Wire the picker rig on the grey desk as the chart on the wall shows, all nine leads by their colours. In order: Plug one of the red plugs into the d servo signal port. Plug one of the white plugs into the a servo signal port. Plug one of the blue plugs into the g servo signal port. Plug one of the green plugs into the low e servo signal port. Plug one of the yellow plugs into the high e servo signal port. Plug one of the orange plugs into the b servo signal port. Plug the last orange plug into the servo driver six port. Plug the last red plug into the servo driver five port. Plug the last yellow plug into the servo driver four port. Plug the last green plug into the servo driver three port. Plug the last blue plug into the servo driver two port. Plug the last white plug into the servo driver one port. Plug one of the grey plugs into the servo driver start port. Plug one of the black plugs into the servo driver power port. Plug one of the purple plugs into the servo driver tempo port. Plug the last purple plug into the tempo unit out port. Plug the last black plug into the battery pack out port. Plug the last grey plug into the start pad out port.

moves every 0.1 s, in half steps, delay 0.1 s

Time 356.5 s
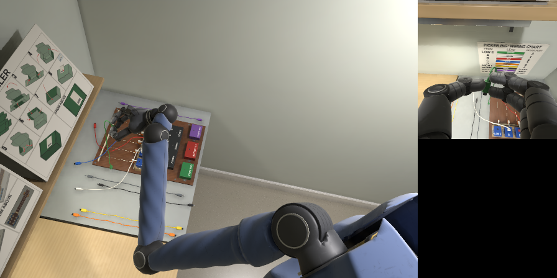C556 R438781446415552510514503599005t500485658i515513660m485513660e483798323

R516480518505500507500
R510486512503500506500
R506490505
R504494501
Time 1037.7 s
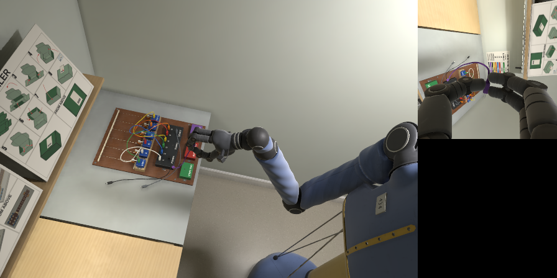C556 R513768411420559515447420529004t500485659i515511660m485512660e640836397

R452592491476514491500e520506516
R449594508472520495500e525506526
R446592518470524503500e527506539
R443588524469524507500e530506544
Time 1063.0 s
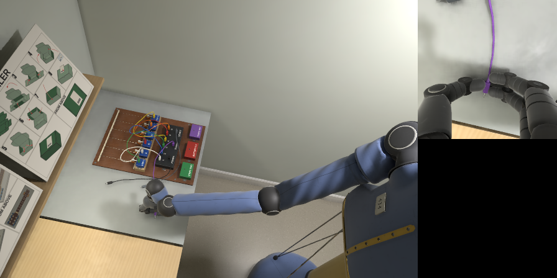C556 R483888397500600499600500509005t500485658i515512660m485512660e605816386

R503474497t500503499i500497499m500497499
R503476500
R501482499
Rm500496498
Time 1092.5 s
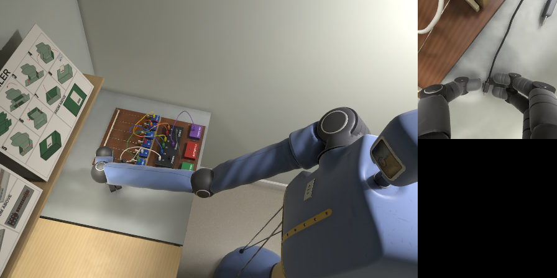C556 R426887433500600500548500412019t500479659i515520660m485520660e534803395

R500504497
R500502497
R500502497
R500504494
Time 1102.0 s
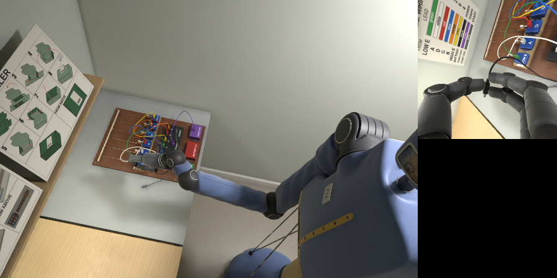C556 R464836433432568528573568513004t500485658i515511660m485512660e625841389

B438500500
B443499500
B450499500
B461500500
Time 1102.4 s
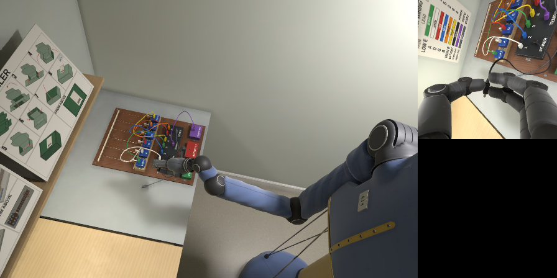C556 R489836429432568528573568513004t500485658i515511660m485512660e648841384

B473500500
hold
hold
hold
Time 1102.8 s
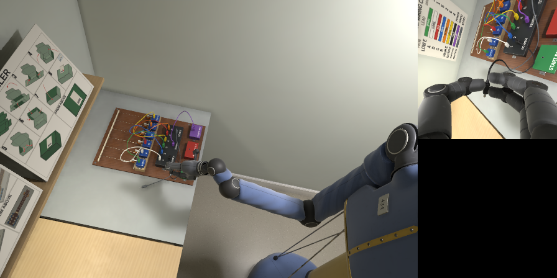C556 R498836427432567528572568513004t500485658i515511660m485512660e655841383

hold
hold
hold
hold
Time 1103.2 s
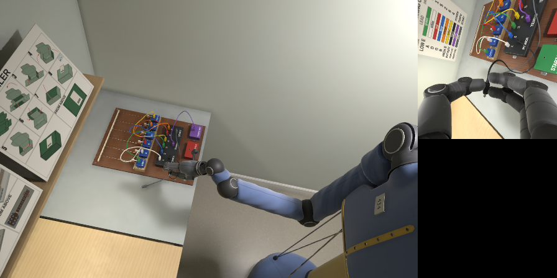C556 R497837428432568528573567513004t500485658i515511660m485512660e655841384

hold
hold
hold
R503496497
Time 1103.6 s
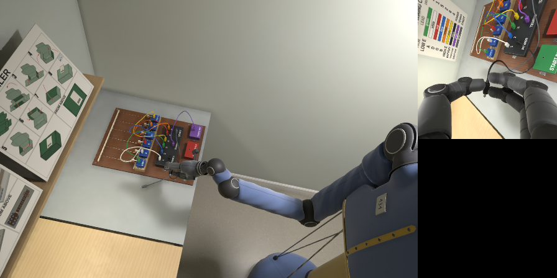C556 R498837428432568528573567513004t500485658i515511660m485512660e655841383

hold
R503490503504498501500
R500480511514492502500
R500470524526484505500
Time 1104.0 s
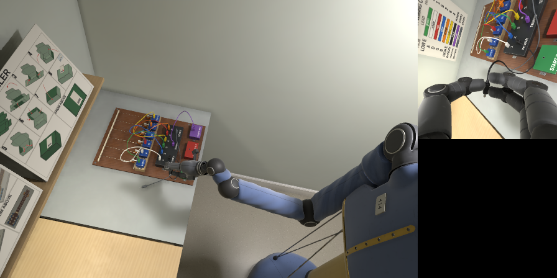C556 R498836428431567529572567515004t500485658i515511660m485512660e656841386

R500462535536480506500e529506548
R500456544541476505500e535506565
R498452550546474507500e541506576
R498450555550472508500e544502585
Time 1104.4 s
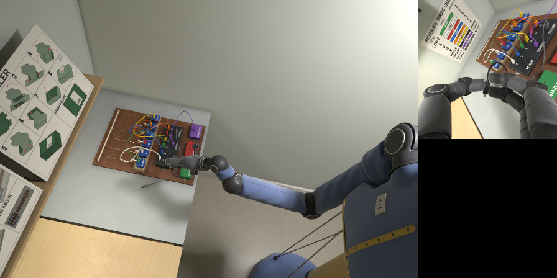C556 R497828437425556534566561544004t500485658i515511660m485512660e662842399

R499450557551474509500e548498593
R501452561551474509500e548492601
R503456565553474508500e550486608
R504458569553476508500e551478615
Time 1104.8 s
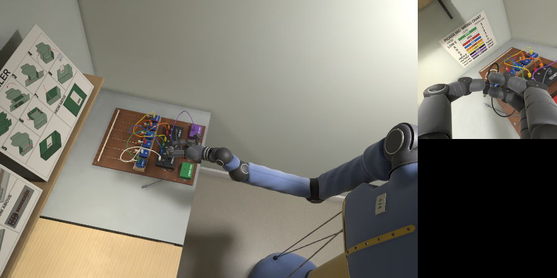C556 R496817450416539537552541575004t500485658i515511660m485512660e672841421

R506462573553478508500e552470621
R509468579553478508500e554462624
R513474583554478509500e559454625
R519486588554478509500e566448623
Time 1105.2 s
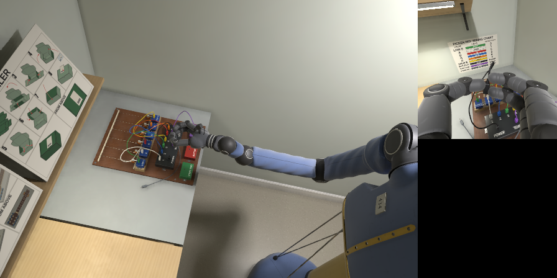C556 R497810467409521535538510592004t500485658i515511660m485512660e683833446

R529498592553476511500e573440619
R542522585549476512500e580440602
R558552570542478514500e584450575
R567580543529482513500e578468539
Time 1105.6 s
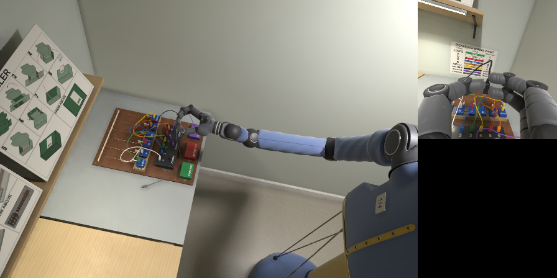C556 R503812485403503524523477595004t500485658i515511660m485512660e699822466

R567596513513488512500e562492503
R558606491502494510500e546514471
R547612478492500509500e528530447
R536614476483504506500
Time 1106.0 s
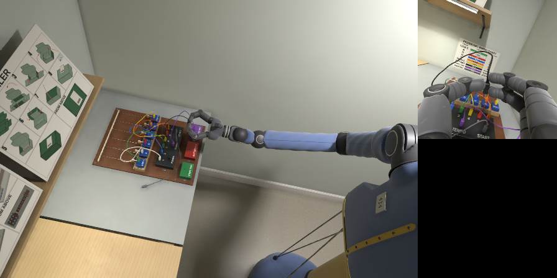C556 R516833487402494516517471594004t500485658i515511660m485512660e710823462

R527618476480504504500
R519610479483504501500
R511590485484506499500
R504568490487506499500e485518467
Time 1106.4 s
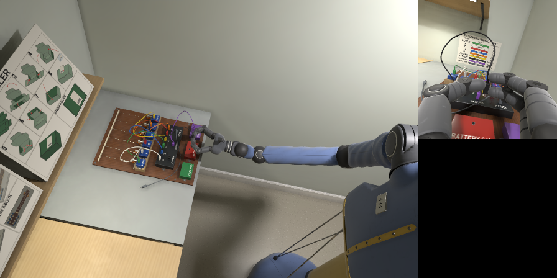C556 R521857483402494520521484597004t500485658i515511660m485512660e710830448

R502548491491504498500e487510482
R501530496494502497500
hold
hold
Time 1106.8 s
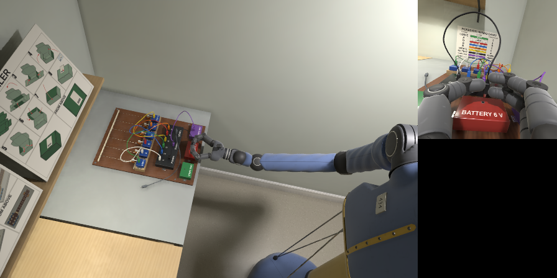C556 R521867483403496523523490597004t500485658i515511660m485512660e708832445

hold
hold
hold
hold
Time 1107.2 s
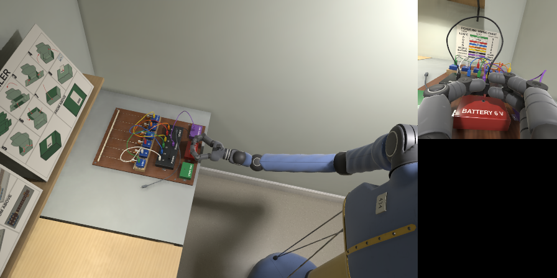C556 R521867482403496523523490597004t500485658i515511660m485512660e708832445

hold
hold
hold
hold
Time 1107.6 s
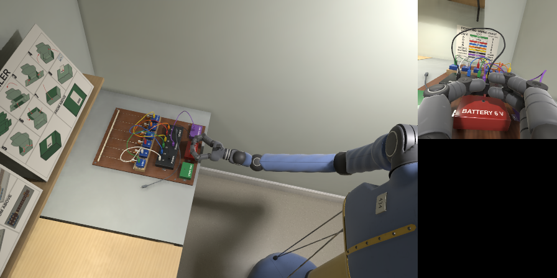C556 R521867482403496523523490597004t500485658i515511660m485512660e708832445

hold
hold
hold
hold
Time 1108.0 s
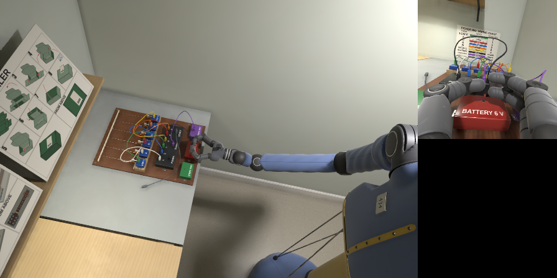C556 R521867482403496523523490597004t500485658i515511660m485512660e708832445

R499504499501496499500
R497510500500494497500
R496512499500494497500
R496512499
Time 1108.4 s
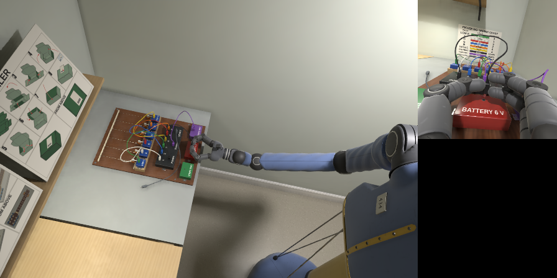C556 R521869483402497520520490597004t500485658i515511660m485512660e707831447

R499504499501500499500
hold
hold
R501496499
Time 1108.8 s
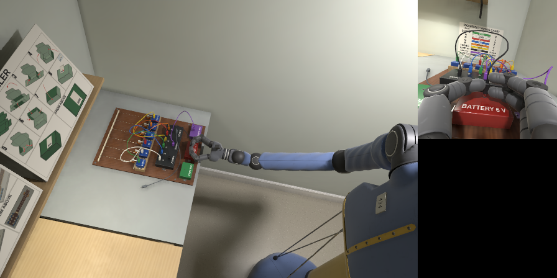C556 R520871482402498519520489597004t500485658i515511660m485512660e707831447

hold
hold
R500498497
R499498499
R499498499
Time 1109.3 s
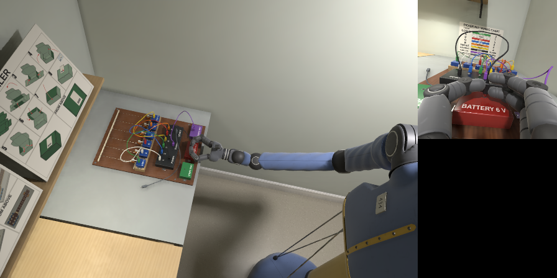C556 R520871483402498519520489597004t500485658i515511660m485512660e706831447

R499500499
R499500499
R497500500
R497500500
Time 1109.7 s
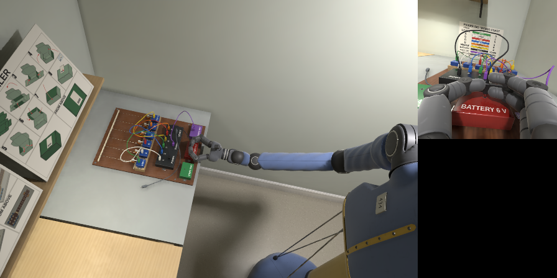C556 R519871483402498520520489597004t500485658i515511660m485512660e705832447

R497500497
R497500497
R497500497
R503496497
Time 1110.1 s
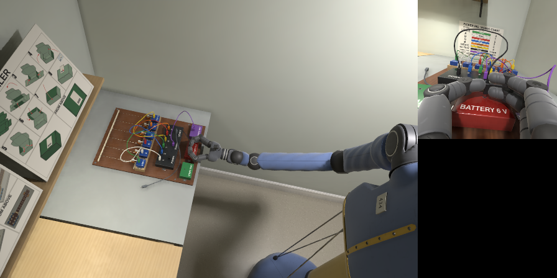C556 R518872483402498520520489597004t500485658i515511660m485512660e704832447

hold
hold
hold
hold
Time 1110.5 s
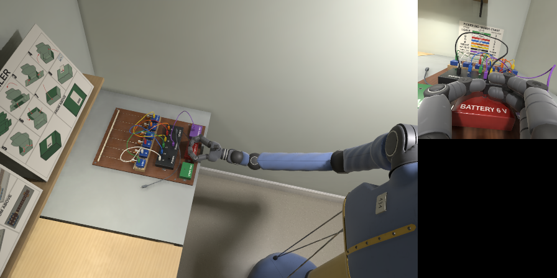C556 R518872483402498520520489597004t500485658i515511659m485512660e705832447

hold
hold
R501498499t500505498i500496499m500495498
R501500499500500503500t500506497i500495498m500494498
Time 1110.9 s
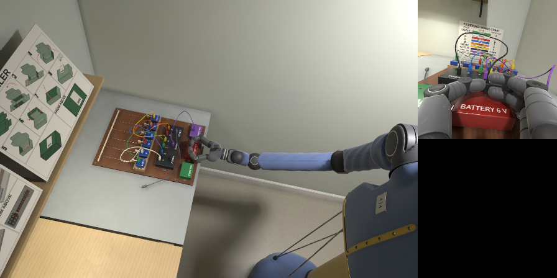C556 R518872483402498519520489597004t500485658i515511660m485512660e705832447

R503502497
R503504497t500507496m500493497
R501504499t500507497
hold
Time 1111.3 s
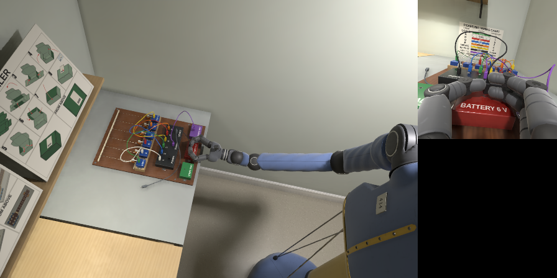C556 R519872483402497519520489597003t500486658i515510660m485512660e704832446

hold
hold
R503504497t500508496i500493497m500491496
R503506497503500500500t500510495i500492496m500490496
R501506496504500501500t500510494m500490495
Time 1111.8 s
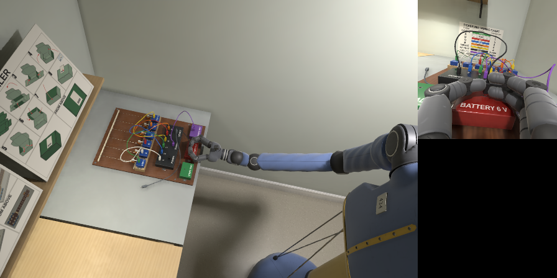C556 R519873483402497519520488597003t500486658i515510660m485512660e704832446

R501506496i500491495
R503508497
hold
hold
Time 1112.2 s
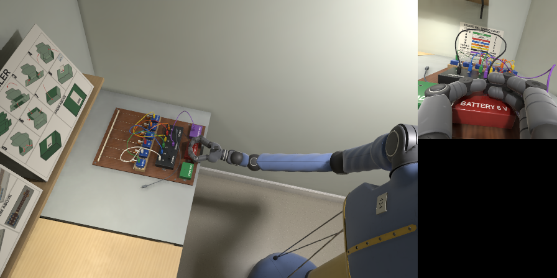C556 R519873483402496519520487597002t500486658i515510660m485512661e704832446

hold
hold
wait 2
R503508497t500511494i500491495m500489494
Rm500488494
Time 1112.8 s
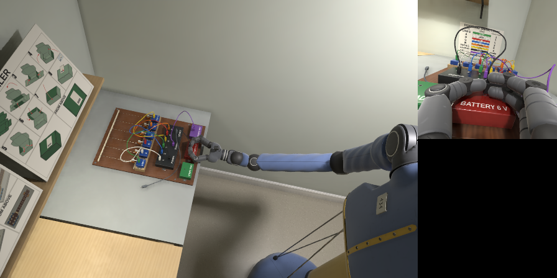C556 R519873483402496519520487597002t500486658i515510660m485512661e704832446

R503510497499500501500
R503512497
hold
hold
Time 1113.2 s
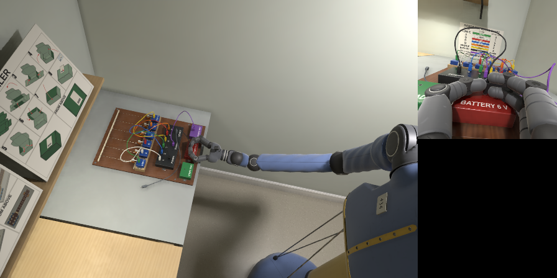C556 R519874483402496519520488597002t500486658i515510660m485512661e703832446

hold
hold
hold
hold
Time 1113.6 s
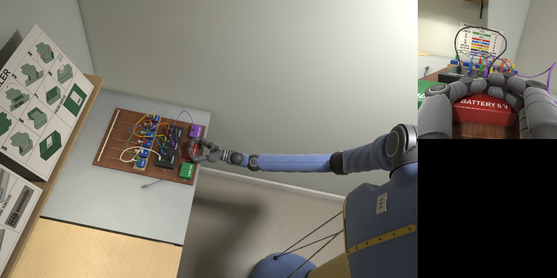C556 R519874483402496519520488597002t500486658i515510660m485512661e703833446

R500502497t500510495m500489495
R500500497t500509495i500492496m500490495
R499498499t500508495i500493496
R499496499t500508496m500491496
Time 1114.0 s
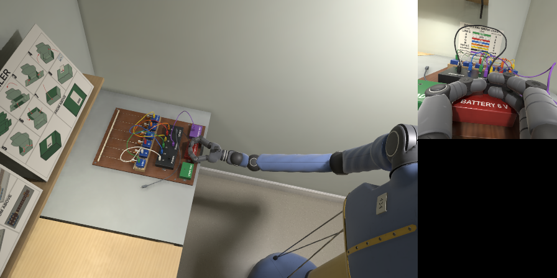C556 R519874483402496519520488597002t500486658i515510660m485512661e703832446

Rt500505497i500497498m500494497
Rt500499499i500503499m500501498
Rt500495500i500507500m500505499
Rt500494501i500507500m500506500
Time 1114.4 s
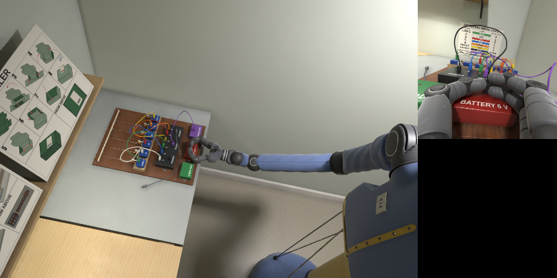C556 R519874483402496519520488597004t500486658i515511660m485513660e703832446

Rt500495501i500506500m500505500
Rt500498501m500504501
Ri500501500
R501496499
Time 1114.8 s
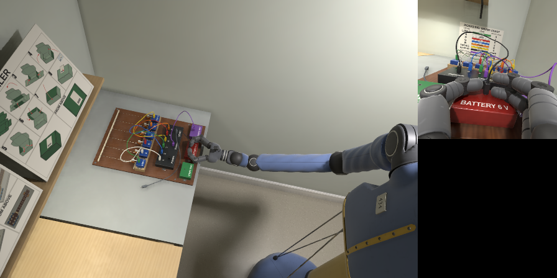C556 R518874483402496519520488597016t500480659i515519660m485519660e703833446

R500492500495500490500
R501490501489500482500m500501500
R503490500
R501492499497498494500m500499500
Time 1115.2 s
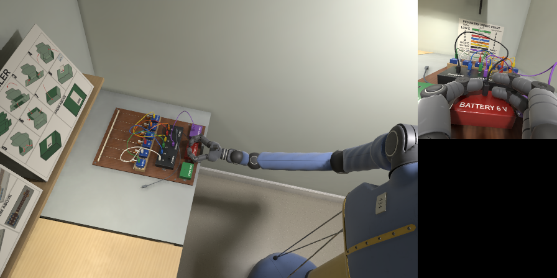C556 R518873484402504520519491598017t500480659i515519660m485520660e705831448

hold
R501496499500500500500m500498500
hold
Rt500504500i500496501m500496500
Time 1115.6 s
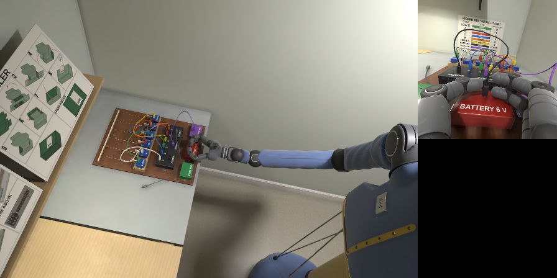C556 R518873483402505519518492598016t500480659i515519660m485519660e706831449

Rt500505500m500495500
Rt500505500i500495500m500495500
Rt500499500i500494500m500495500
Ri500494500m500499500
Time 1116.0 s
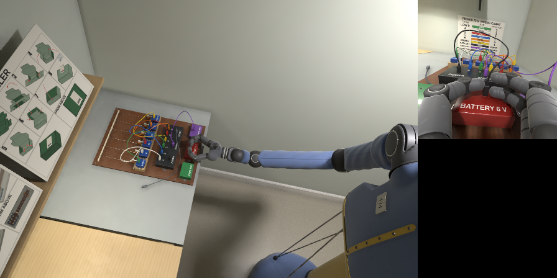C556 R518873483402505519518492598008t500484659i515515660m485514660e706831449

Ri500495499
Ri500494499
Ri500494499
hold
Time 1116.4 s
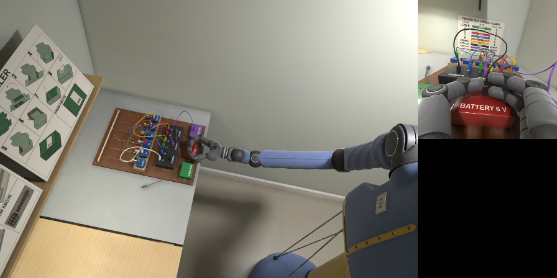C556 R518873483402505519518492598007t500482659i515509660m485513661e706831449

Rt500502499i500499499m500499499
Rt500505498i500498498m500497498
Rt500508496i500496497m500495497
Ri500495497m500495498
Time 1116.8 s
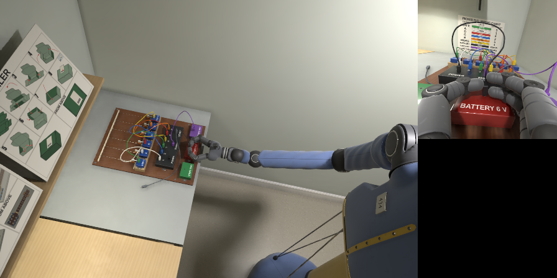C556 R518873483402505519518492598005t500483659i515507660m485512660e706831449

Rt500507497m500495498
hold
Ri500495498m500494498
Rt500507497
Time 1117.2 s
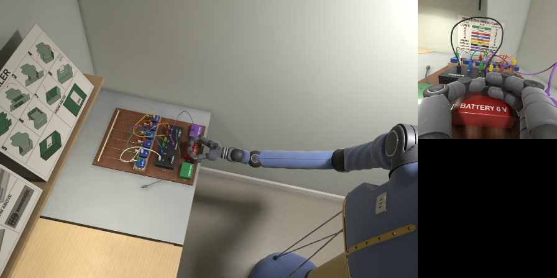C556 R518873483402505519518492598003t500484658i515506660m485512660e706831449

hold
Ri500494497m500494497
Rt500508496
Rm500493497
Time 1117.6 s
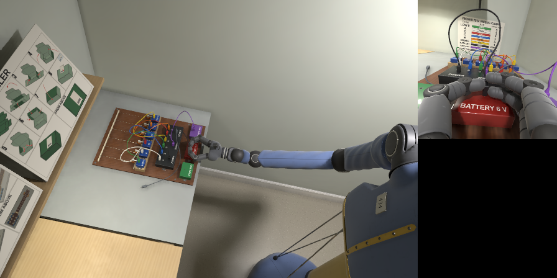C556 R518873483402505519519492598002t500484659i515506660m485512660e706831449

R500496497
hold
hold
hold
